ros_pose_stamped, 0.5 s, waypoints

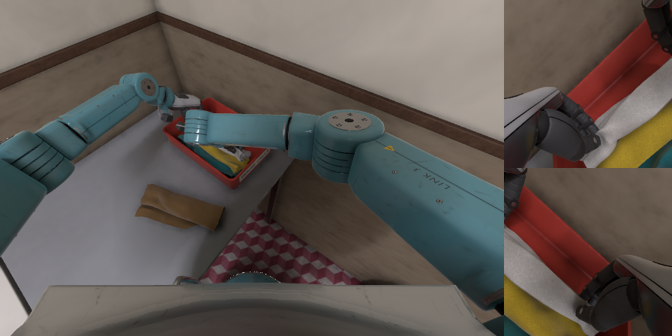R 536 55 60, 4 0 -100, 77 -64 3, 1, tips 14 40 123, 21 56 125, 4 57 125. L 648 195 61, 0 -4 -100, -75 66 -3, 0, tips 17 -43 123, 21 -57 125, 4 -57 124. Base. Head 0 57. Camera 144 0 554, 54 0 -84, 0 -100 0
right_pose: {position: {x: 0.5356, y: 0.0548, z: 0.0597}, orientation: {x: 0.904, y: 0.427, z: 0.019, w: 0.007}}
right_gripper: {position: 0.0009}
right_thumb: {thumb_x: 0.0142, thumb_y: 0.0403, thumb_z: 0.1229}
right_index: {index_x: 0.0207, index_y: 0.0560, index_z: 0.1245}
right_middle: {middle_x: 0.0039, middle_y: 0.0565, middle_z: 0.1246}
left_pose: {position: {x: 0.6480, y: 0.1953, z: 0.0605}, orientation: {x: 0.411, y: -0.911, z: 0.018, w: 0.006}}
left_gripper: {position: 0.0000}
left_thumb: {thumb_x: 0.0166, thumb_y: -0.0429, thumb_z: 0.1226}
left_index: {index_x: 0.0212, index_y: -0.0569, index_z: 0.1250}
left_middle: {middle_x: 0.0039, middle_y: -0.0569, middle_z: 0.1236}
base: {forward: 0.0000, left: 0.0000, turn_left: 0.000}
head: {pan: -0.001, tilt: 1.000}

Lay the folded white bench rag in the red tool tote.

right_pose: {position: {x: 0.5206, y: 0.0630, z: 0.0493}, orientation: {x: 0.904, y: 0.427, z: 0.018, w: 0.006}}
right_gripper: {position: 0.0000}
right_thumb: {thumb_x: 0.0171, thumb_y: 0.0516, thumb_z: 0.1187}
right_index: {index_x: 0.0203, index_y: 0.0488, index_z: 0.1219}
right_middle: {middle_x: 0.0041, middle_y: 0.0530, middle_z: 0.1232}
left_pose: {position: {x: 0.6331, y: 0.2034, z: 0.0501}, orientation: {x: 0.411, y: -0.911, z: 0.018, w: 0.007}}
left_thumb: {thumb_x: 0.0166, thumb_y: -0.0529, thumb_z: 0.1186}
left_index: {index_x: 0.0206, index_y: -0.0481, index_z: 0.1218}
left_middle: {middle_x: 0.0041, middle_y: -0.0554, middle_z: 0.1230}
